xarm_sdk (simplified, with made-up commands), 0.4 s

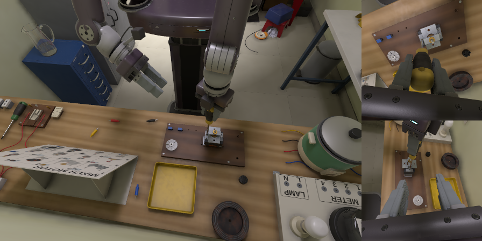R 399 -39 324, 25 75 -62, 92 1 38, 50. L 418 123 240, 2 0 -100, 51 86 1, 33. Base. Camera 738 89 738, -49 -10 -87, -14 99 -4
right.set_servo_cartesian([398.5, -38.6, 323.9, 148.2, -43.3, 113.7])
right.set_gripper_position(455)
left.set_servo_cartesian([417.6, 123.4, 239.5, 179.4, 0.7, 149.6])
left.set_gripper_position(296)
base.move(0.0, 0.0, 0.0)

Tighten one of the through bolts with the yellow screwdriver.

right.set_servo_cartesian([398.7, -38.6, 323.9, 148.2, -43.3, 113.7])
left.set_servo_cartesian([415.6, 124.6, 236.6, 179.6, 0.1, 99.3])
left.set_gripper_position(1)
